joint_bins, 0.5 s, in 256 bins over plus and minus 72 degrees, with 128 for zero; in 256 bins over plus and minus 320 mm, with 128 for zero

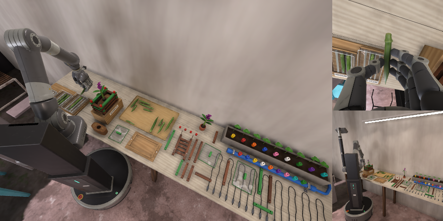R joints -11 33 -10 111 -2 43 94, 569 22 158, 0 0 -100, -34 -94 0, 12, tips 0 -20 176, 30 16 178, 0 16 179, -30 16 178. Torso joints 836. Base. Camera -421 -517 1139, 57 -11 -81, -10 -99 6

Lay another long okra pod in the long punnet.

109 133 130 146 143 101 167 0 128 128 128 128 128 128 128 128 128 128 128 128 128 128 128 128
